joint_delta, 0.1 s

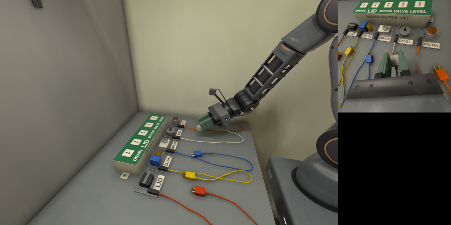R joints 41 14 139 101 51 30, 437 -136 75, 82 31 -49, 35 -94 0, 20. Torso joints 412. Base. Camera 403 412 424, 27 -83 -48, -96 -29 -4

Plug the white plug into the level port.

R479511394314520606480 B500500500
